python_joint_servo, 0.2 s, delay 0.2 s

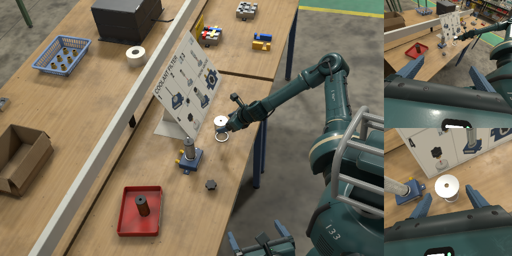R joints 25 106 -56 114 -144 35 84, 404 -573 106, 60 -36 -72, -51 -86 1, 82. L joints 68 39 -13 134 -78 85 15, 318 82 435, 28 -85 -44, -96 -29 -3, 110. Torso joints 424. Base. Camera 355 577 1390, 11 -66 -75, -99 -6 -9
right.servo_j([0.435, 1.858, -0.977, 1.991, -2.509, 0.618, 1.463])
right.gripper.move(0.082)
left.servo_j([1.179, 0.683, -0.226, 2.330, -1.356, 1.487, 0.270])
left.gripper.move(0.110)
torso.move(0.424)
base.move(0.000, 0.000, 0.000)

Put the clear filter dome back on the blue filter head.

right.servo_j([0.412, 1.700, -0.951, 1.824, -2.527, 0.609, 1.386])
